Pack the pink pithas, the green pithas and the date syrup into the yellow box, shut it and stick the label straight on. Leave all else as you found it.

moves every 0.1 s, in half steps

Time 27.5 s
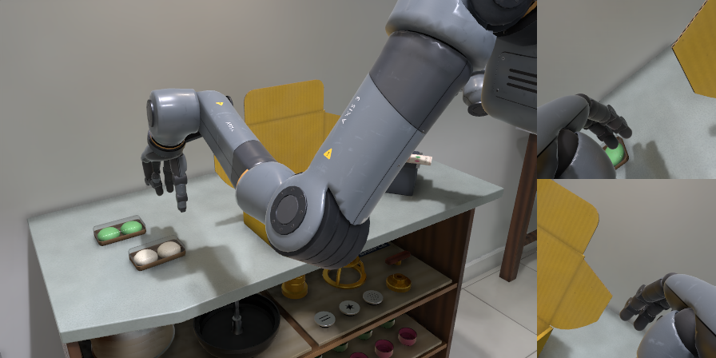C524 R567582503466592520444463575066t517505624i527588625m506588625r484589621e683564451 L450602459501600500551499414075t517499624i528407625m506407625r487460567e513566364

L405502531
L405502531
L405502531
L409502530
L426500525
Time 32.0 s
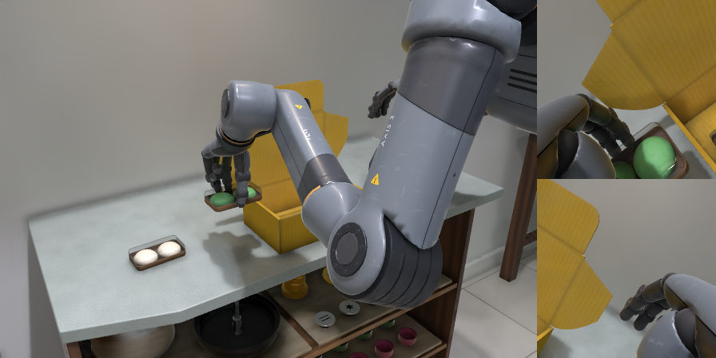C524 R567582503466592520444463575066t517505624i527588625m506588625r484589621e683564451 L484598453499600500552500414051t516488624i527420625m506420624r487458557e528569351

L594502541
L584500556
L580500563
L576500562
L561500550
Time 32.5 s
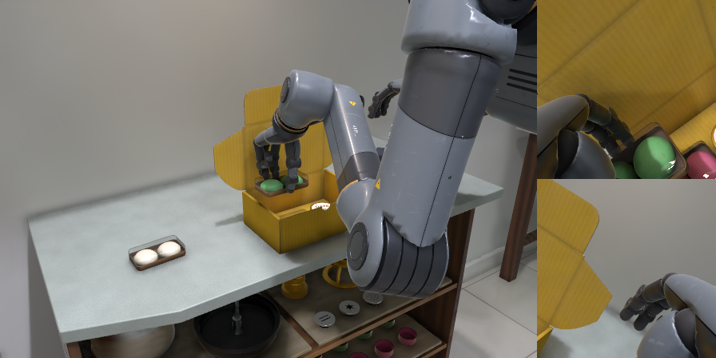C524 R567582503466592519444464575066t517505624i527588625m506588625r484589621e683564451 L507599468499600500552500414051t516488624i527420625m506420624r487458557e535575361

L544500538
L524500521
L508498507503502499500
hold
hold
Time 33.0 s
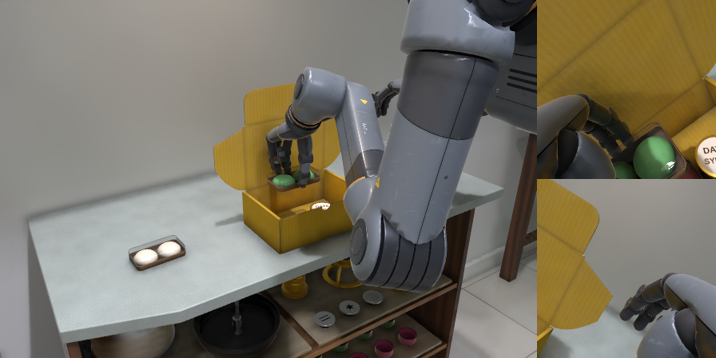C524 R567582503466592519444463575066t517505624i527588625m506588625r484589621e683564451 L511599472500600501551500414051t516488624i527420625m506420624r487458557e536576365

hold
hold
L497520501
L497542503
L499560502
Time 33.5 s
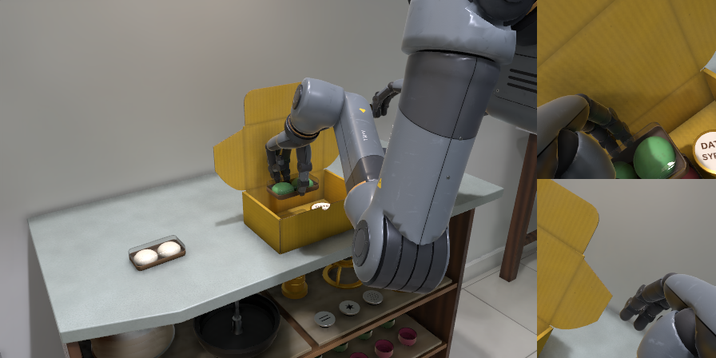C524 R567582503466592519444463575066t517505624i527588625m506588625r484589621e683564451 L511605473500600500551500414051t516488624i527420625m506420624r487458557e537576365

L499566502500498500500
L500558500
L500546500500500500500
L500536500
L500528500t501492500i500504500m500504500r500499499e497498497
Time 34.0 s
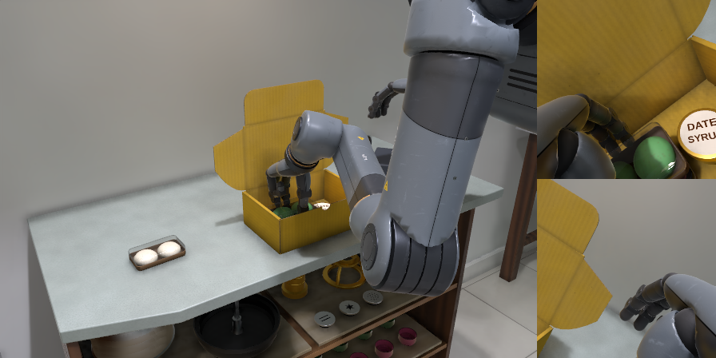C524 R567582503466592519444463575066t517505624i527588625m506588625r484589621e683564451 L511618473500600500551500414051t516488624i527420625m506420625r487458557e539576364

L501516498t500497500i500501500m500502500r500499500
Lt500501500i500499500m500499500r500501500
Lt500501500i500499500r500501501
Lt500502500i500498500m500498500
Lt500502500i500497500m500498500
Lt500505500i501494500m500494500r500500501
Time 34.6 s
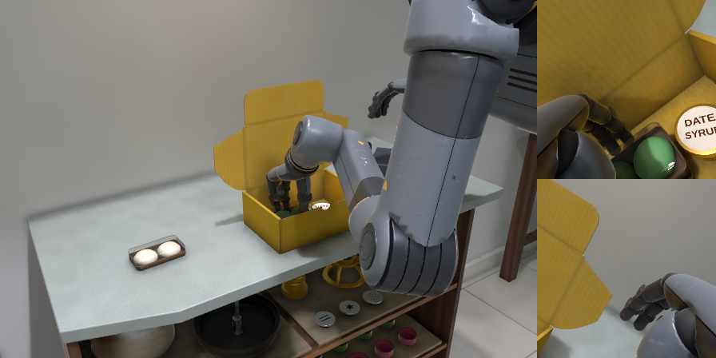C524 R567582503466592519444463575066t517505624i527588625m506588625r484589621e683564451 L511620473500600500551500414057t516491624i527416625m506417625r487458557e538576363

Lm500494500r500501505
Lr500501505
Lr500501506
Li500499500r500501505
hold
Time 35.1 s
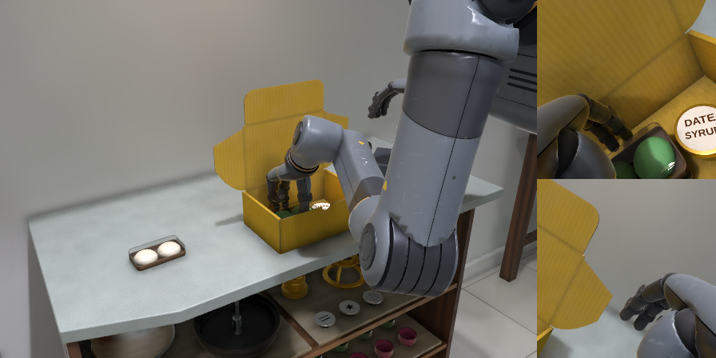C524 R567582503466592519444463575066t517505624i527588625m506588625r484589621e683564451 L511620473500600500551500414066t516495624i527412625m506412625r487460565e538576363

Lr500500502
hold
hold
L500480500
L501458498
L501440498
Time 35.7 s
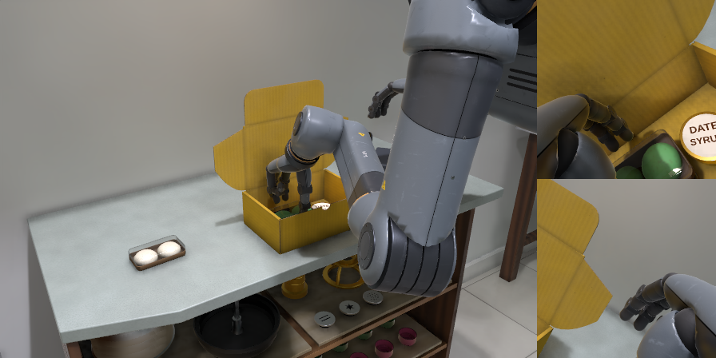C524 R567582503466592519444463575066t517505624i527588625m506588625r484589621e683564451 L511614472500600500551500414067t516495624i527412625m506412625r487460566e538576363

L501434498
L501440498
L501454498
L500474500
hold
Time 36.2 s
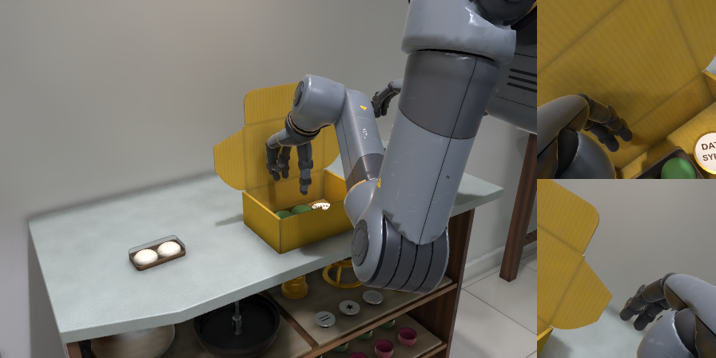C524 R567582503466592519444463575066t517505624i527588625m506588625r484589621e683564451 L511601472500600500551500414067t516495624i527412625m506412625r487460566e536576365

hold
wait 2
R506500502508502496500
R512502502518506491500e506498502
R516502501527508488500e509494503
R519498500536508489500e512494502
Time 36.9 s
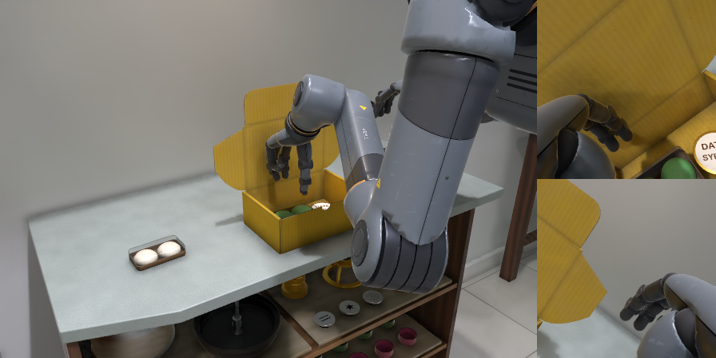C524 R569582504472590532445457572066t517505624i527588625m506588625r484589621e684563451 L511602472500600500551500414067t516495624i527412625m506412625r487460566e536576365

R518494498536508489500e512494502
R513492494528504493500e508496501
R506494494518502496500e506496500
hold
hold
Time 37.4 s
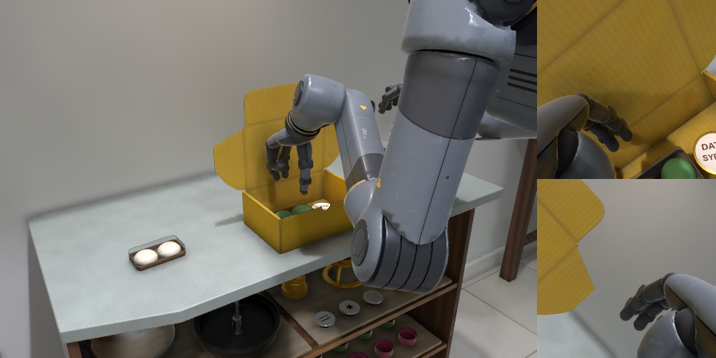C524 R572580504479583552445446563066t517505624i527588625m506588625r484589621e686562452 L511602472500600500551500414067t516495624i527412625m506412625r487460566e536576365

hold
hold
hold
R496496499501500503500
R484486499504500506500e490494518
R467474497508502509500e478486539
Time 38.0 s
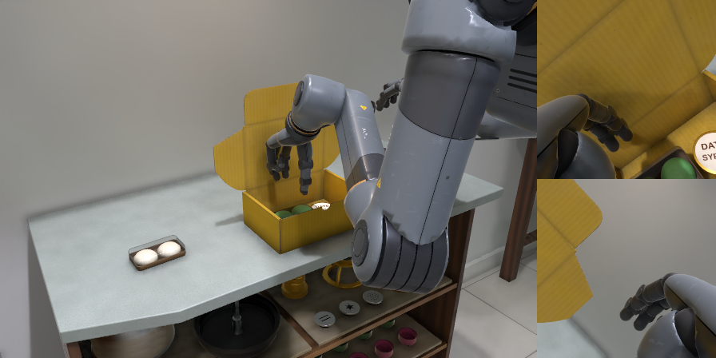C524 R570578503476581554447443562066t517505624i527588625m506588625r484589621e685562453 L511602472500600500551500414067t516495624i527412625m506412625r487460566e536576365

R453462495512502515500e467478554 L500500500
R443454489518500521500e460470562
R438444483521498524500e453460569
R441438480524496527500e449452569
R446438477526494530500e451448563
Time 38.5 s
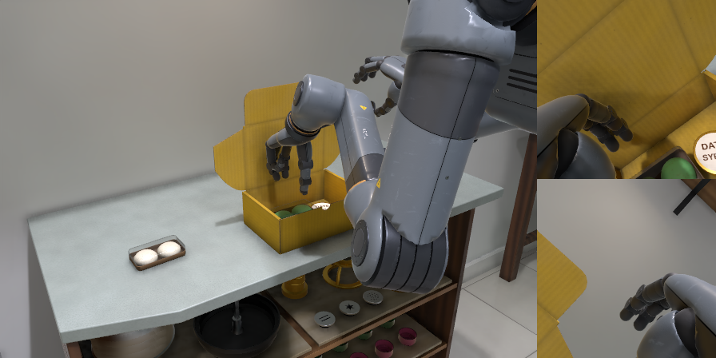C524 R554563500459562567461422548066t517505624i527588625m506588625r484589621e673553470 L511602472500600500551500414067t516495624i527412625m506412625r487460566e536576365

R455442476524490529500e453448556
R464450477521488526500e461450546
R474462483516490520500e469458534
R485476488510492514500e480470521
R494488494506496508500e492486510
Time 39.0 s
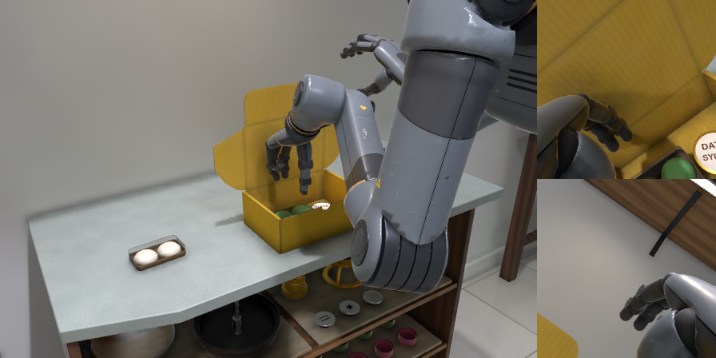C524 R545552495443541571474409532066t517505624i527588625m506588625r484589621e664541481 L511602472500600500551500414067t516495624i527412625m506412625r487460566e536576365

hold
hold
hold
Rt500494500i501506500m500506500r499506500 L480492485504504499500t501498500m500501500
Rt500488500i501511500m500512500r499511500 L458482469511508499500t501494500i500502500m500503500r500500499
Rt500484499i501515499m500516500r499512500 L438474453515512499500t500499500i500500499m500501500r500500501
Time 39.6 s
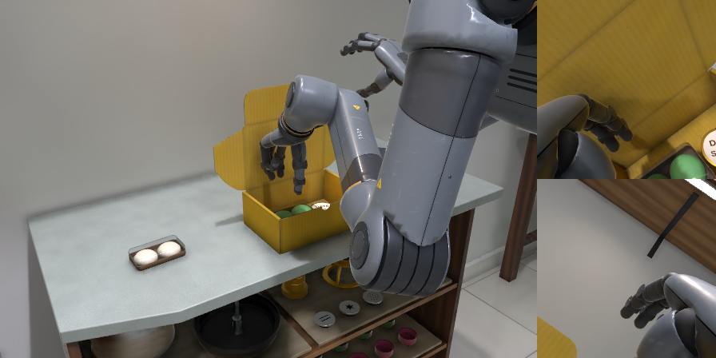C524 R546552495443540571475409532078t517499624i528594625m506594625r483594621e663541481 L507600469500600504549503413064t517493624i527412625m506413625r487460566e535574360

R496500494t500488498i501512498m500513500r499512500 L428470446517514500500t500502500m500499500
R483506488r499508500 L422468444520516498500t500503500i500499500r500500501
R469514481 L420466443520516498500
R453522471499498497500 L420466443520516498500
R442528465e438522485 L420468443518516498500
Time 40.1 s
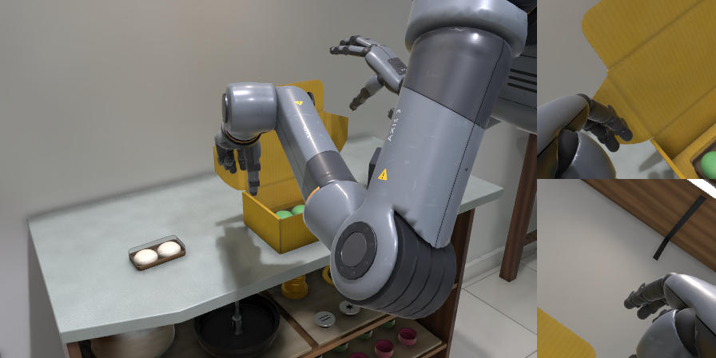C524 R539555491443541571474409532096t517488622i529606623m506607625r482607621e657545479 L486591454503598521535518408066t517494624i527412625m506412625r487460567e527564341

R439530462e432522481 L422470444518514498500
R441528463e436522478 L426472445518514498500
R452522469 L440474454515512499500
R465516478 L456480468511508498500
R483510488 L478488484507504498500
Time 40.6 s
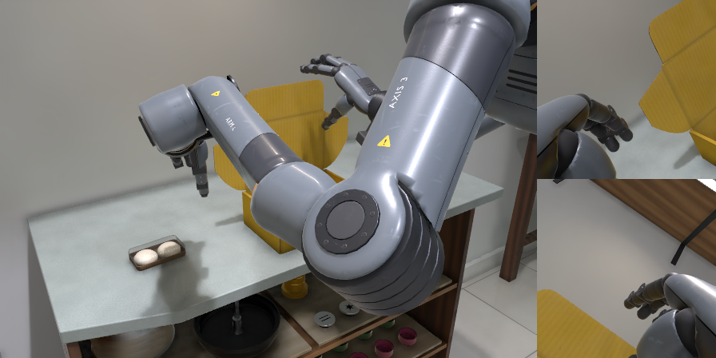C524 R525561482443541571474409532096t517488622i529606623m506607625r482607621e641550474 L468583442508594534524532408066t517494624i527412625m506412625r487460567e521553331

L495496496
hold
hold
hold
hold
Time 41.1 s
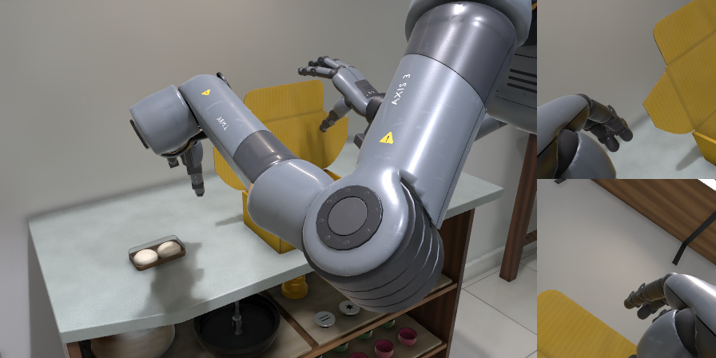C524 R524562482443541571474409532096t517488622i529606623m506607625r482607621e640550473 L467583441508593535524533409066t517494624i527412625m506412625r487460567e521552331

R487502519
R475506542
R466508556e478484507
R463512559e475482506
R472520543
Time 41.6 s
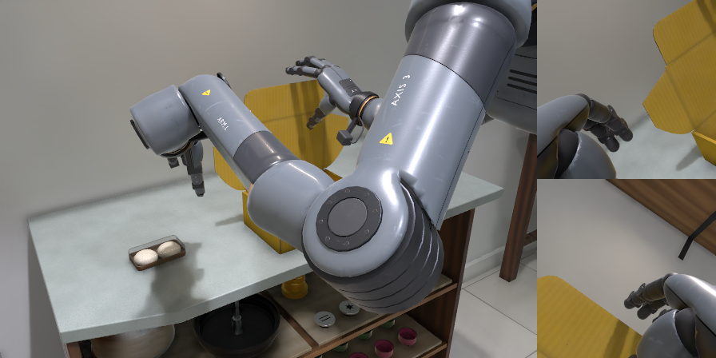C524 R518563491443541571474409532096t517488622i529606623m506607625r482607621e636548474 L467583441508593535524533409066t517494624i527412625m506412625r487460567e521552331

R486530523
R501530496
R513524479
R521518469
R522514465
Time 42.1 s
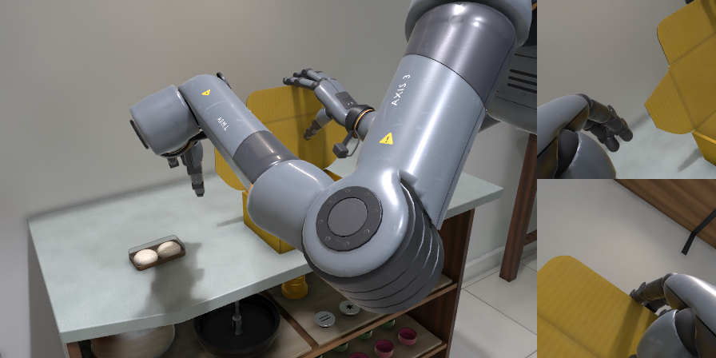C524 R518570491442541571474409532096t517488622i529609622m506607625r482607621e635550472 L467583441508593535524533409066t517494624i527412625m506412625r487460567e521552331

R522518465
R522522465i499495502e513510494
R522530467i499492503e509510492
R520536473i499490504
R516544478i499488505
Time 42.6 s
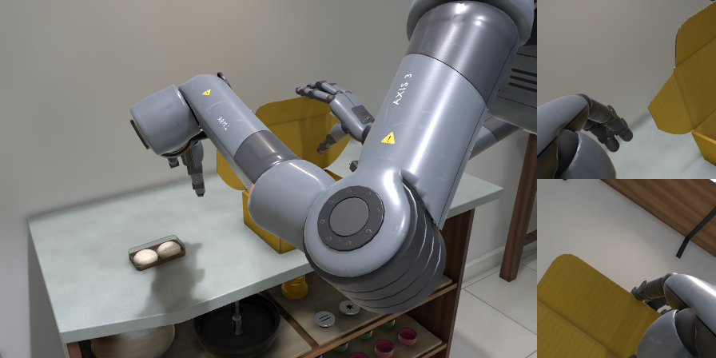C524 R524575481442540571474409531096t517488622i530611621m506607625r482607621e639553470 L467583441508593535524533409066t517494624i527412625m506412625r487460567e521552331

R512546483i499488504
R511544487
R510540489497500497500
R516526484487500489500
R519510481477500481500i500496501
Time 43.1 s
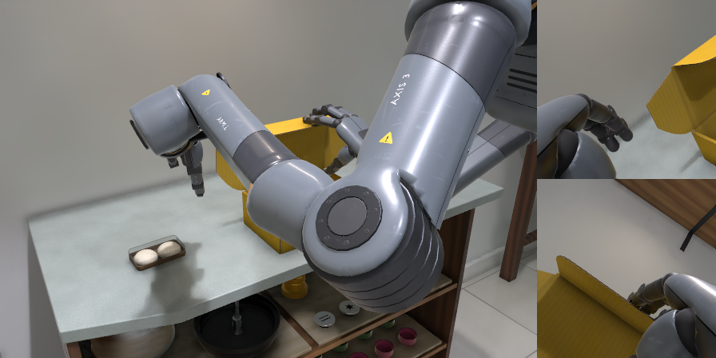C524 R527585477444546569471411535096t517487622i529603624m506607625r482607621e640557467 L467583441508593535524533409066t517494624i527412625m506412625r487460567e521552331

R515506486472500478500i499495502e526500509 L500500500
R508510494472500476500i499494502e518498508
R504510501472500476500e511498504
R501508504470500477500e508498503
R497506509472502478500
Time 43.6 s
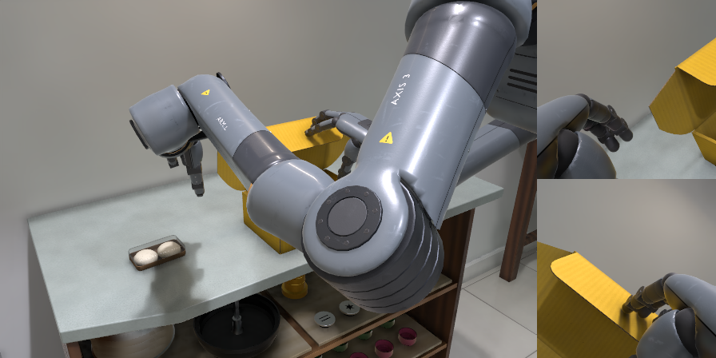C524 R529588475456573553454431556096t517487622i528599626m506610624r482607621e645557468 L467583441508593535524533409066t517494624i527412625m506412625r487460567e521552331

R494508511476500479500i500501500
R496506507485500488500i501506498m500496501
Ri501508498m500496501
R499500502498500499500m500496501
Rm500496500
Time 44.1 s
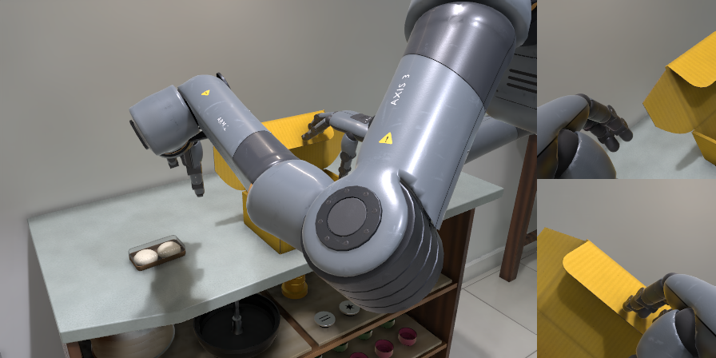C524 R529589476464582544448443563096t517487622i529602625m506608624r482607621e645557468 L467583441508593535524532409066t517494624i527412625m506412625r487460567e521552331

hold
R501500498t500502501i500498501m500496500r500498500 L499500502
R510490482494500494500t500508501i499492500m500492500r501492500 L497500508502498501500
R522478465486500487500t500512501i499489500m500488500r501489500 L495500515504496499500
R536468451479498482500t500513501i499490499m500487500r501489500e512500502 L494502523508494501500
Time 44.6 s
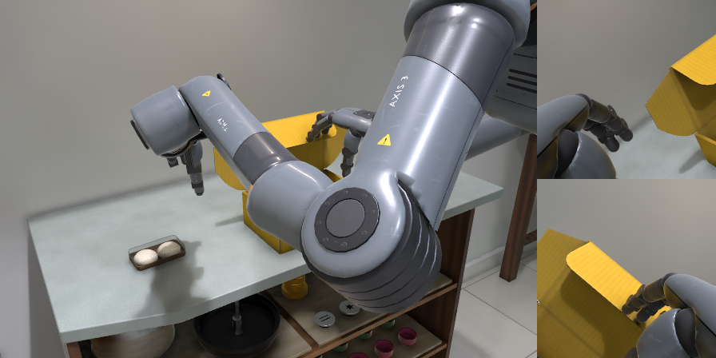C524 R531587472468586540445449566087t517493623i528595625m506599624r483599621e646557468 L467583443508593537525534409066t517494624i527412625m506412625r487460567e520553332

R548464451475496481500i500496500m500489501r501489500e521498505 L492502529510492501500
R568468485477490486500i500496500m500495500r500496500e562488517 L491502533511490499500
R587476523481484494500m500497500r500496500e607472528 L490502537511490499500
R593482549487482500500t500502498i500497500e628458527 L493500540512490502500
R589486562490484503500t500503500i500494500m500497500e630448517 L492500542512488502500
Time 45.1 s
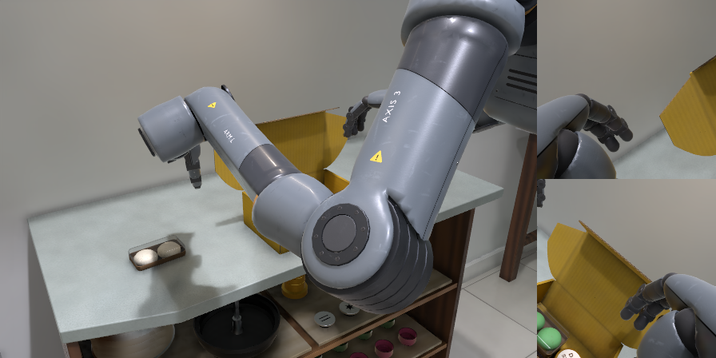C524 R551580471474594520433467567069t517503624i527588625m506589624r484589621e667552473 L464583453504588547533543416066t517494624i527412625m506412625r487460567e522559338

R574490574495492509500t500501500i500499500m500499500e614450501 L491502539513488500500
R556494585500500513500t500501500i500501500e592460489 L487502538513488500500
R536500593502508518500m500501500e563478483 L487504538513488500500
R519504599506514521500e534498482 L486502540515488501500
R499510601507518522500e506518483 L488504542513488500500
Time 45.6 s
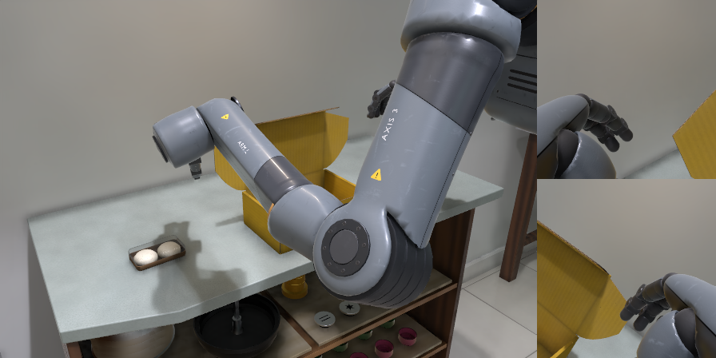C524 R564579494462590521439459568065t517506624i527588625m506588624r484589621e688543471 L460584464498582558542553426066t517494624i527412625m506412625r487460567e525567348

R483512600509518522500e480534485 L488502540513488500500
R468514595509518522500e460544486 L489502538513488500500
R456516591509518522500e443548489 L490504537512490502500
R449518586507518522500e432550487 L491502533510492501500
R449518580508516520500e426546487 L493502527509492499500
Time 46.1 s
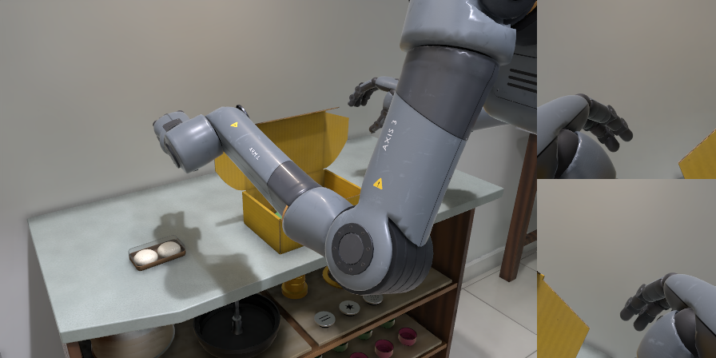C524 R555582521449579534461443572065t517506624i527588625m506588624r484589621e677554467 L457584474492575566548560437066t517494624i527412625m506412625r487460567e530573360

R458514566507514517500e434534488 L492502523508492501500
R469508548504510512500 L494500517506494502500
R481504523504506508500 L499500508
R494500506
hold
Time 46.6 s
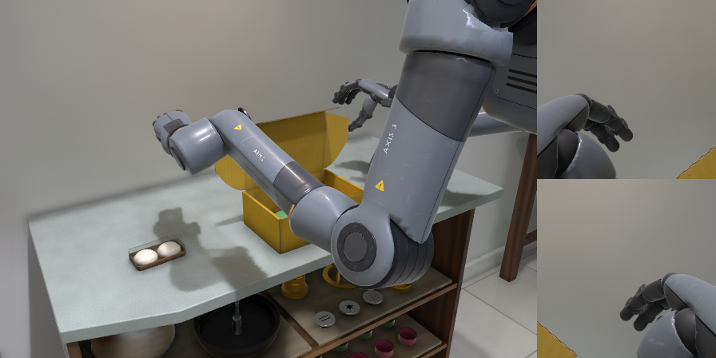C524 R548585532445572541472437573065t517506624i527588625m506588624r484589621e666559466 L456584478489572568551563441066t517494624i527412625m506412625r487460567e532575365

L500498500
R496500499 L503498503
R476500490 L518498517
R460500480 L534500524
R472502469 L537500510e529506502
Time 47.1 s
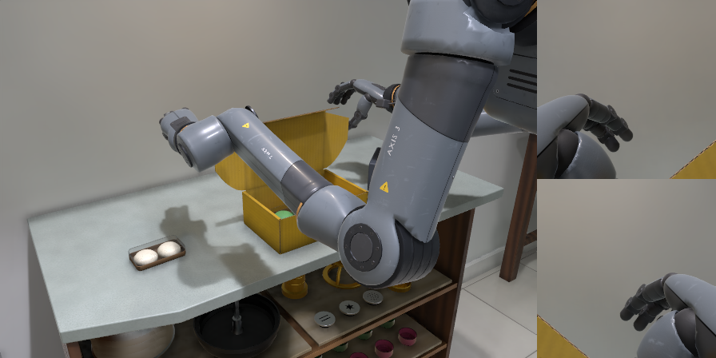C524 R543584530445572541472437573065t517506624i527588625m506588624r484589621e662560465 L460584481489572568551563441066t517494624i527412625m506412625r487460567e535576368

R496500463 L536500487e521500476
R510498459 L532500473e519498464
R514498460 L529500470e521496465
R510500459 L530500474e521494465
R504502457t502499500 L533502478e519494462
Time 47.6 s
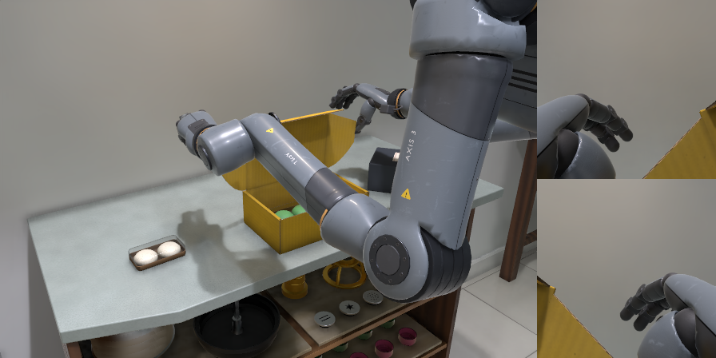C524 R545584521445572542472437572065t515506624i527588625m506588624r484589621e665562462 L467584476489572568551563441066t515494624i527412625m506412625r487460567e540575360

R496502456 L538502481t502501500e522494465
R492500455t503499500 L541500485e531496477
R490500456 L543500492t502501500e540500488
R484500461499498497500 L543500498t502501500e534502495
R475498468496488494500 L542498508494510500500e496496486
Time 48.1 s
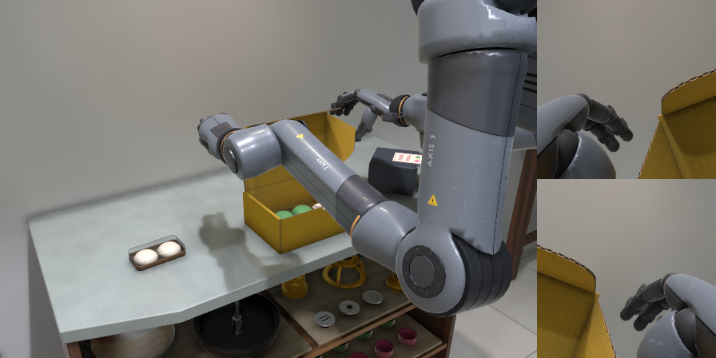C524 R543585508445573541471437572066t517505624i527588625m506588624r484589621e665565458 L479585472489572568551563441066t517495624i527412625m506412625r487460567e548575354

R469494473495476490500t501500500 L537494515489522501500e453488477
R469496479494472487500 L530498517485528499500e428480475
R472498484494472487500 L526500515485530499500t501500500e418474480
R472498484494472487500 L526500517485530499500e416472486
R475498487492472487500 L523500519485528499500e415468494
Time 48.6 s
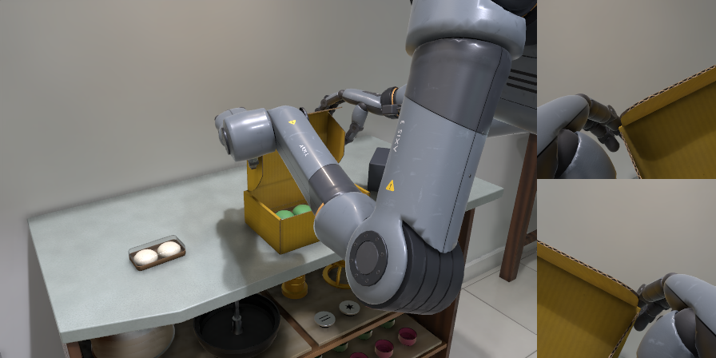C524 R535585503445580525450445567066t517505624i527588625m506588624r484589621e663558467 L488584476503579561536556425067t517495624i527412625m506412625r487460567e531569349

R481500494492472487500 L516500514485528499500e412462497
R485500499494472487500t500501500 L508502509485528499500t501499500e413454500
R489500501494472487500 L504500508485528501500
R492498499494472487500 L504500508485528501500
R492500497492472487500t501502500 L506500506485528499500
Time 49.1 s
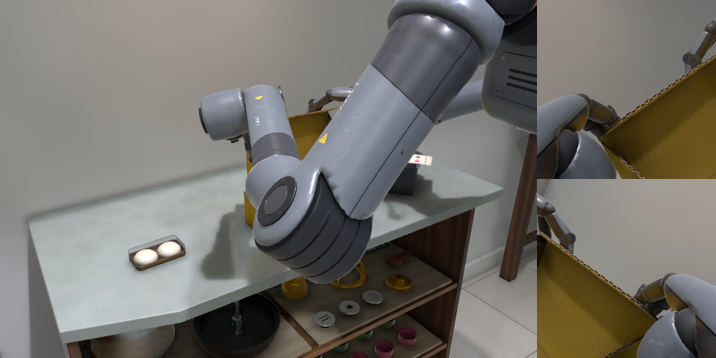C524 R530585500453588504425457551067t517505623i527588625m506588624r484589621e661543480 L491585479518588544511543410066t517495624i527412625m506412625r487460567e508557350

R492500497492472487500 L506500506485528499500
R492500497494472487500 L506502506485528499500t500499500
R492500499494474487500 L506502506485528499500
R492500497492474487500 L507500504485528501500
R492500497494474487500 L508500503487526500500
